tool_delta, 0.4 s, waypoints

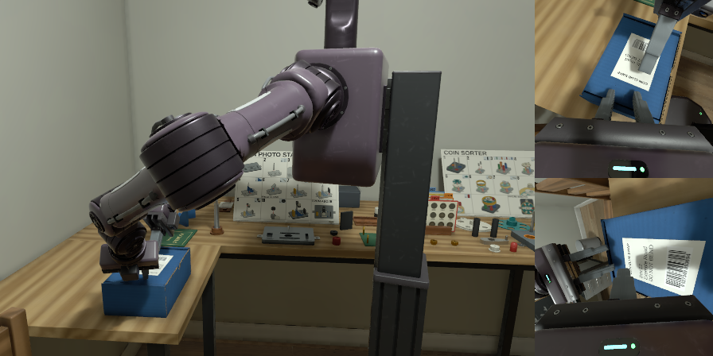R -275 390 863, -6 74 -68, 6 68 73, 0. L -295 407 802, -15 74 65, 97 0 23, 30. Base. Camera 1304, 0 22 98, 100 -1 0

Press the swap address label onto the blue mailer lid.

R499505524495500500500 L494502508500500500500 B500500500
